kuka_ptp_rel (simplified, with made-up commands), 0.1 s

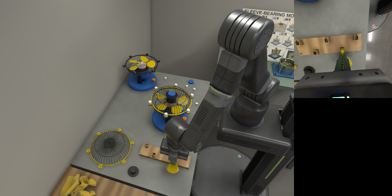R joints -58 47 103 0 30 -33, 336 318 48, 0 0 -100, -100 0 0, 2. Torso joints 482. Base. Camera 287 779 862, 24 -68 -69, -95 -31 -2

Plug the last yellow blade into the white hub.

PTP_REL {A1 0.06, A2 -0.57, A3 -0.08, A4 -0.01, A5 0.65, A6 -0.05}
GRIP(0.0)
